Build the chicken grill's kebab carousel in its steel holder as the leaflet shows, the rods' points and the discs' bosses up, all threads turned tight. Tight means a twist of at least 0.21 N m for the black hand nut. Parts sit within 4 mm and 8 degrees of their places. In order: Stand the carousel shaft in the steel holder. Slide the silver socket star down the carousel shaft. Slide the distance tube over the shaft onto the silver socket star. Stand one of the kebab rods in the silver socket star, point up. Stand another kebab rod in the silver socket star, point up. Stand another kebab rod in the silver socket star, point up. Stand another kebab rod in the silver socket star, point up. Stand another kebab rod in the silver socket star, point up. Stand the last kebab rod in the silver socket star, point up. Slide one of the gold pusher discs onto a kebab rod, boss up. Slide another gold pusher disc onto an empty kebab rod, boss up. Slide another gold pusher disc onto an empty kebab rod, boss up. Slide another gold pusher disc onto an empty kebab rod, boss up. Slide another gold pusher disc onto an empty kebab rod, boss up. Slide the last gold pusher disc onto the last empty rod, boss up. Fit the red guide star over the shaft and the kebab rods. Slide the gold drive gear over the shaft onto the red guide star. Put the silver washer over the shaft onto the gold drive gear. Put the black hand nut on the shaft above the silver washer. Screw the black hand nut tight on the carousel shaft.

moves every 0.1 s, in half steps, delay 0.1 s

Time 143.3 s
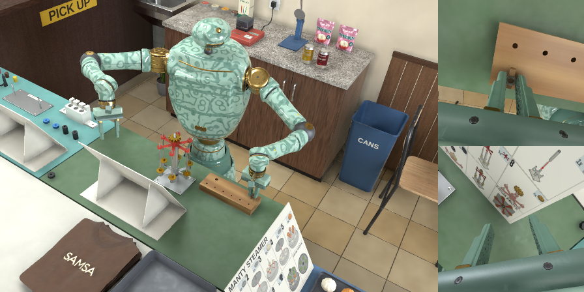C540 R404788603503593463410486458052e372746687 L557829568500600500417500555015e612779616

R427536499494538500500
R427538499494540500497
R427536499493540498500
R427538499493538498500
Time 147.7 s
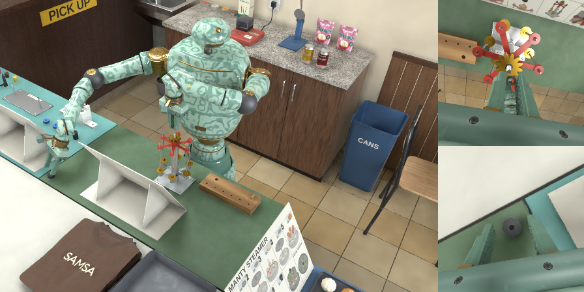C540 R337828593462586467434499575049e376763679 L473767598500600499416501555015e543732598

L501500502
hold
L501500502
L501500502
hold
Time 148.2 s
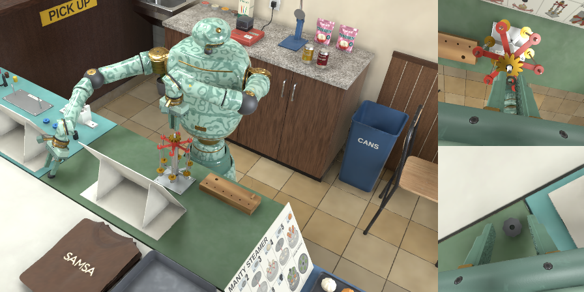C540 R338828593462586467434499575049e376763679 L473767597500600500416500555015e543732597

hold
L502516499499500498500e499520496
L504534499
L504538499499500498500
L504532499
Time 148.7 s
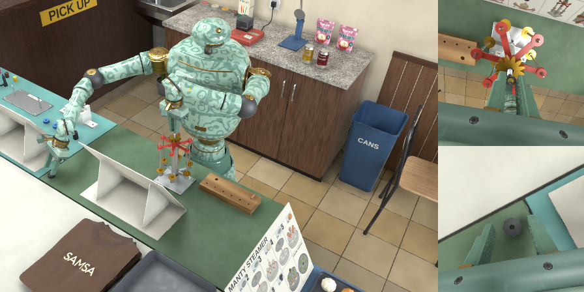C540 R338828593462586467434499575049e376763679 L473772597501600499416501555015e543736597

L502528499
L501526502
L500514500
hold
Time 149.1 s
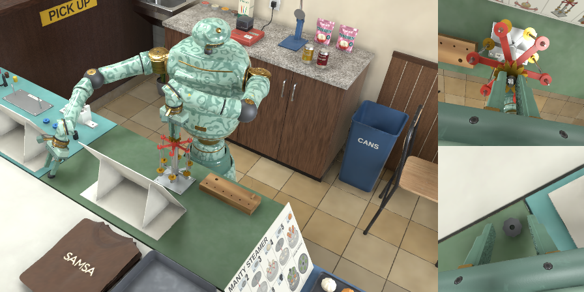C540 R338828593462586467434499575049e376763679 L474777597501600499416501555015e543740596

L502502499
hold
L500500500
hold
hold
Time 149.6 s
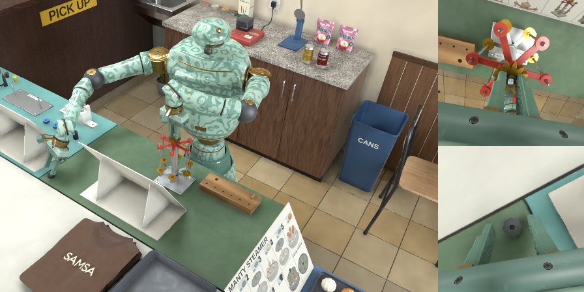C540 R338828593462586467434499575049e376763679 L473777597501600499416501555015e543740596

hold
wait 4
R501504502500502500500 L501500502500500500513
R502524499499506498500
R504546499499510498495 L500496500
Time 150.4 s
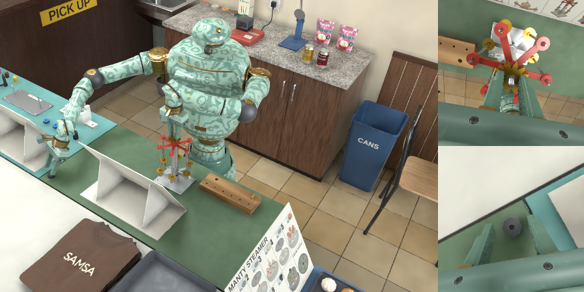C540 R338828593461586468435499576049e376763679 L473777597501600499416501555022e543740596

R502542499 L502478499
R500522500500504500500 L506456498
R501506502 L526444490
R502500501500500500460 L550446479
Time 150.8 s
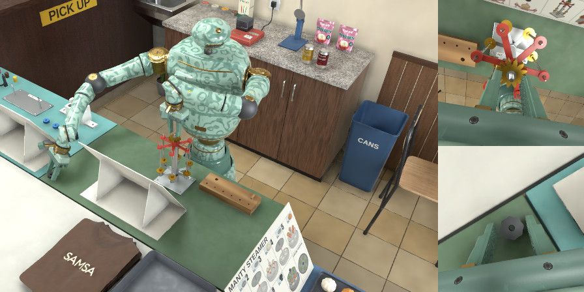C540 R338836592461587470439500579044e378767676 L474772597501600499417501555028e544737596

R502498501500500500460 L571466466e565484493
R500498500500500500490 L584488458e576506490
R500500500500500500490 L587502455499500498500e577502494
R502500499500500500490 L587508455e581502499
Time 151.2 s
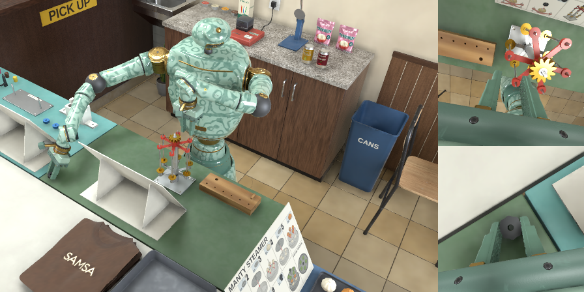C540 R338836592461587470439500579029e378767676 L489766589501600499416501555028e556733595

R501498502 L587510457
R501498502 L587512457
L590514459
L581512465
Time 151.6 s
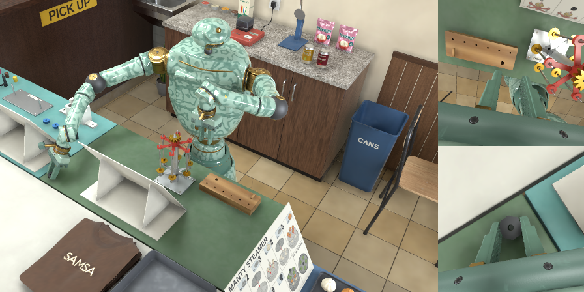C540 R338836592461587470439500579029e378767676 L508768579501600499416502555028e573734595

L552508478
hold
hold
L499498502
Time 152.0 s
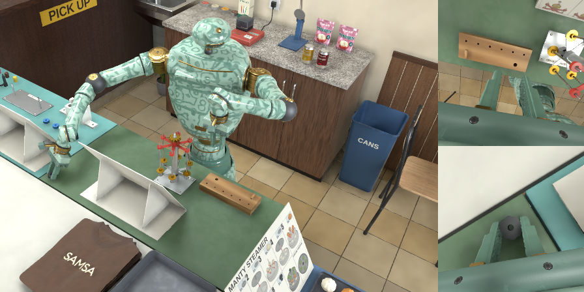C540 R338836592461587470439500579029e378767676 L516770575501600499416502555028e582737596

R504492501500498500500
R516460499500488500500
R532428501500476500500
R552416505500468500500
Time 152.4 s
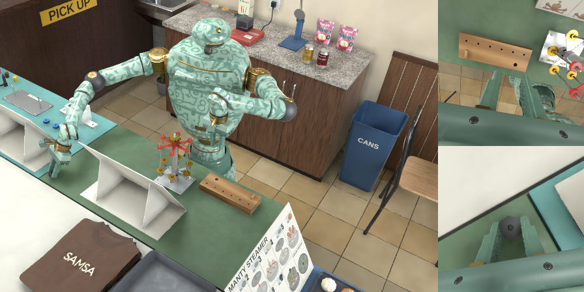C540 R340831592462587468434500575029e377765677 L516770575502600499416502555028e582737596

R572422510499464498500
R584432510501462498500
R589438511501462498500
R593444512501462498500
